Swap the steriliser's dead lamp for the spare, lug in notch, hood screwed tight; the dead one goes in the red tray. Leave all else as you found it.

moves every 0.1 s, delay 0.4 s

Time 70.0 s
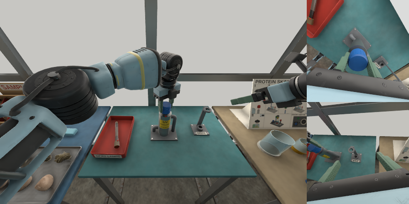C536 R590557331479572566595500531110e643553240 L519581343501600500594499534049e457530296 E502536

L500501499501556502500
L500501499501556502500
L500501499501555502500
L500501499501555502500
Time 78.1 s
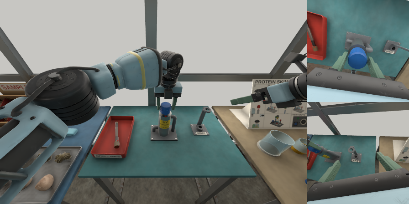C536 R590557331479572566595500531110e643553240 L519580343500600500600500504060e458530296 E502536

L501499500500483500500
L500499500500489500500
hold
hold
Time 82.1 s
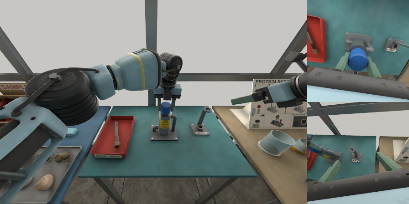C536 R590556331479572566595499531110e643553240 L519581343501600499596499471049e457531296 E502536

L502501501502553501500
L502501501502554502500
L503501501502554501500
L503501500502554501500
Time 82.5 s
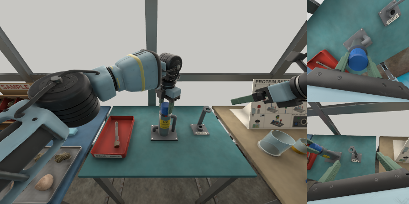C536 R590556331479572566595499531110e643553240 L519581343501600499545498411049e457532297 E502536

L503501500502554501500
L503501500502553500500
L503501500501553500500
L503501500501554500500
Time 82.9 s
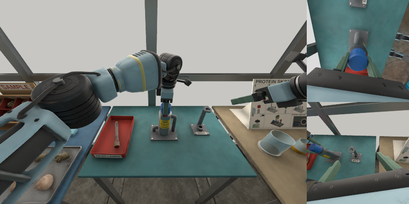C536 R590556331479572566595499531110e643553240 L519581343500600498457499410049e458533297 E502536

L503501500501555500500
L503501500501554501500
L502501500501553501500
L502501500501554501500
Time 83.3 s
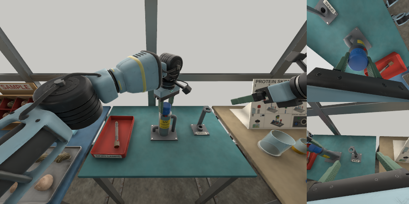C536 R590556331479572566595499531110e643553240 L519581343500600499409499459049e458534297 E502536

L502501500501550501511
L502501500501532501500
hold
hold
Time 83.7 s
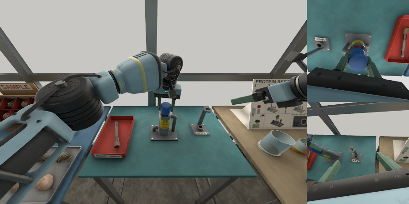C536 R590556331479572566595499531110e643553240 L519581344500600499407501538049e458535297 E502536

L500500500501500500500
hold
hold
L500499500500478499500
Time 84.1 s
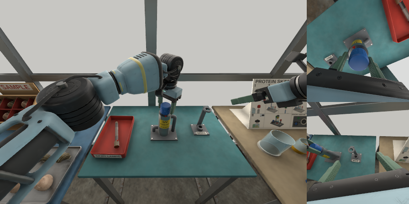C536 R590556331479572566595500531110e643553240 L519582343500600499428500570060e458535297 E502536

L500499500500455499500
L499500500500447499500
L500500500500448499500e499495499
L500500500500447499500
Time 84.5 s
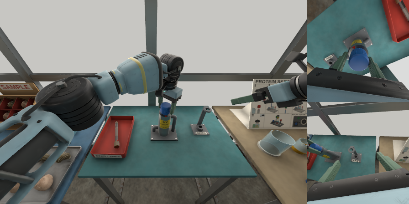C536 R590556331479572566595500531110e643553240 L519582343500600500426500567060e458535297 E502536

L500499500500447499500
L499500500499448499500
L499500500500447499500
L500500500500447499500
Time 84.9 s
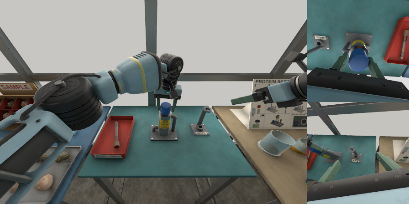C536 R590556331479572566595500531110e643553240 L519582343500600500400500495060e458533297 E502536

L500499500500447499500
L500500500500447499500
L500500500500448499500
L499500501500447499500
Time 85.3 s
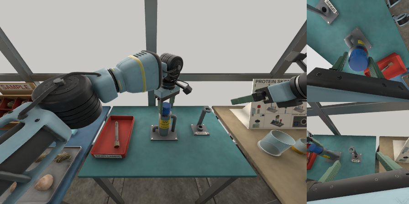C536 R590556331479572566595500531110e643553240 L519582343500600500434500425060e457533297 E502536

L499499501500447499500
L500499500500448499500
L500499500500447499500
L500500500500447499500
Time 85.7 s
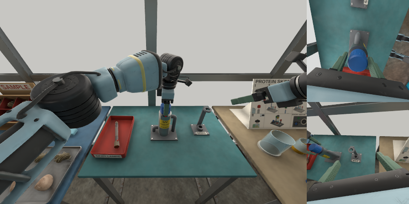C536 R590556331479572566595500531110e643553240 L519581343500600500507500400060e457532296 E502536

L500500500500447499500e499495499
L500500500500447499500
L500500500500447499500
L500501500500448499500
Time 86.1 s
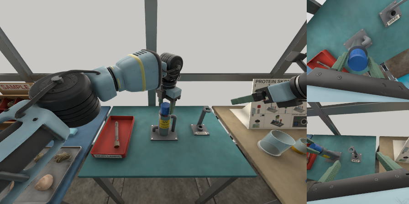C536 R590556331479572566595500531110e643553240 L519581344500600500577500436060e457532296 E502536

L500499500500447499500
L499499500499447499500
L499500500499451499500
L500500500500470500500
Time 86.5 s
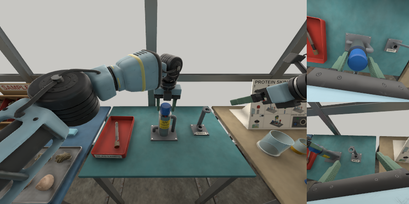C536 R590557331479572566595500531110e643553240 L519582344500600500599500510060e457531296 E502536

L500500500500489500500
hold
L500500500500500500460
L500500500500500500460
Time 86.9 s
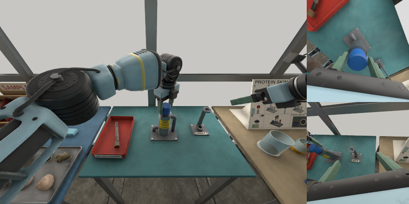C536 R590557331479572566595499531110e643553240 L519582344500600500567500574060e458530296 E502536

L500500500500500500460
L500500501501500500460
L500500501501504500490
L500500501500523500490
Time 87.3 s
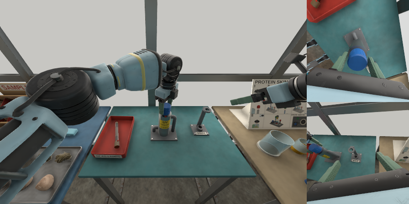C536 R590557331479572566595499531110e643553240 L519582344500600500564500577053e457530296 E502536

L501500501501542500490
L500500501501550501500
L500500501501552501500
L500500501501553501500
